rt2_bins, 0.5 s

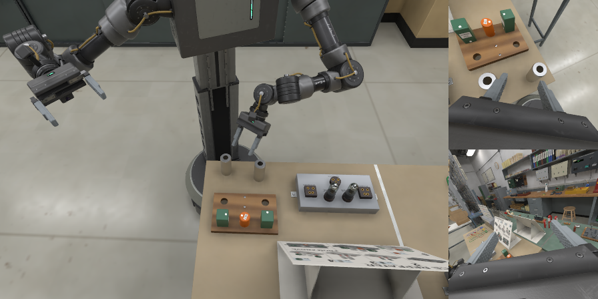R 442 -468 518, 89 44 -12, 44 -90 -1, 110. L 395 -41 133, 36 -53 -77, -83 -55 0, 64. Camera 1013 -280 967, -60 16 -79, 30 95 -4

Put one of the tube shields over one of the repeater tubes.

0 128 128 128 128 128 128 0 114 106 123 128 128 117 107
